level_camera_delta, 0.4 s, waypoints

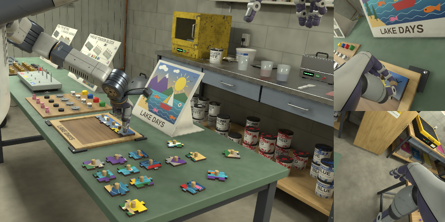R 206 9 629, 0 100 0, 97 0 26, 96, tips 15 -12 123, 21 106 124, 4 106 125, -13 107 122, -28 104 102. L -119 444 1137, 1 100 3, -8 4 -100, 2, tips 15 -33 124, 16 -55 126, 7 -45 63, -10 -43 56, -22 -42 51. Camera 478, 2 31 95, 100 -7 0

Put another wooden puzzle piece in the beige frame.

R500500500 L500507500500500500498t501489496i502510496m500500500r500500500l501500500
